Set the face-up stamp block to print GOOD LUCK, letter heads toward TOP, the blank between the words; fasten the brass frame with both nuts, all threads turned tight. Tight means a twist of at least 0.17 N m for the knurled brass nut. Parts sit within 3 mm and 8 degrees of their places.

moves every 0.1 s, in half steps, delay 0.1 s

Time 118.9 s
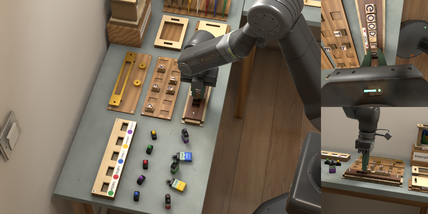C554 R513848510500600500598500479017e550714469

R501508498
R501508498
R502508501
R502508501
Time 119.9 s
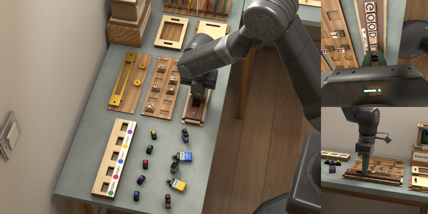C554 R512851510500600500598500479017e548716471

hold
hold
R501486498
R501466498
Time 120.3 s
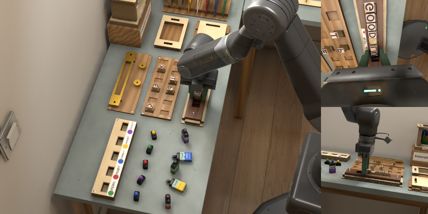C554 R513851510500600500598500479030e548716471

R479462493
R447470486
R422484480
R410496477
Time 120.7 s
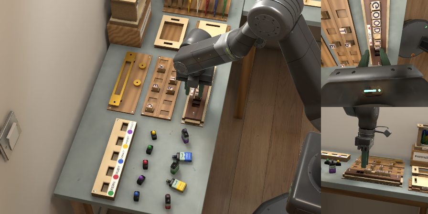C554 R507845509500600500598500479030e549714468

R406502475
R407504474
R416506478
R430510481
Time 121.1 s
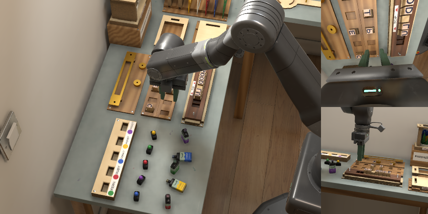C554 R487845504500600500598500479030e539720464

R449510487
R465506490
R483512495
R494520498
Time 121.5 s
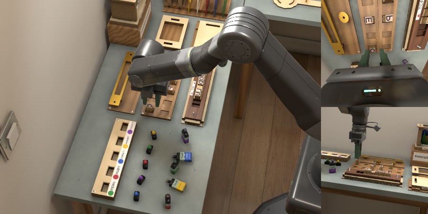C554 R475847500500600500598500479030e533726462

R500526500
R502526501
R502520501
R503510499
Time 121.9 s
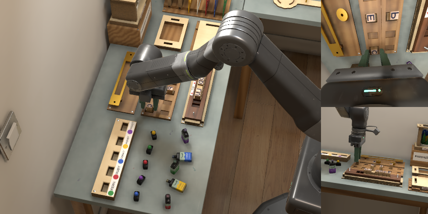C554 R474852500500600500598500479030e530730463

hold
hold
R500500500500500500470
hold
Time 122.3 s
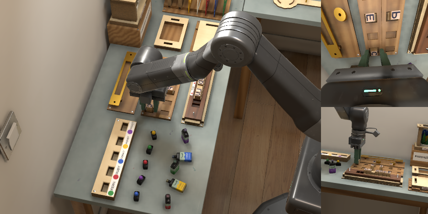C554 R474854500500600500598500479030e530730463

hold
hold
hold
R503498499
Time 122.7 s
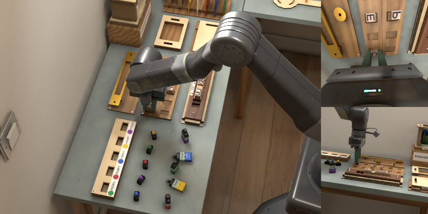C554 R474854500500600500598500479017e529731463

hold
R503484499
R503466499
R515448500
R532436502
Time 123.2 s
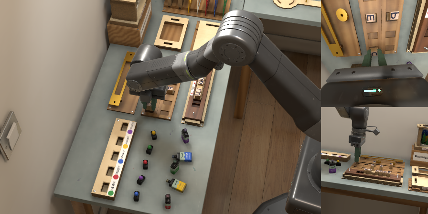C554 R474851500500600500598500479017e531729463

R559450505
R586480506
R599498507
R598502509501502498500
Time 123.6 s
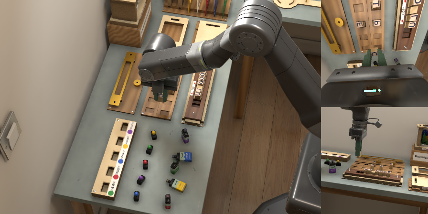C554 R486841501500600500598500479017e541719462

R587502509
R575504508
R560510508
R544520508
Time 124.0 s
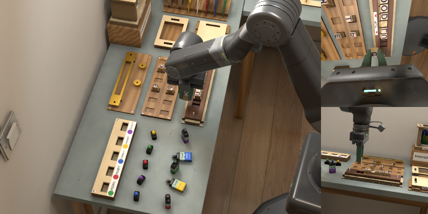C554 R504842503500600500598500478017e549712464

R527522507
R517518505
R509510504
hold
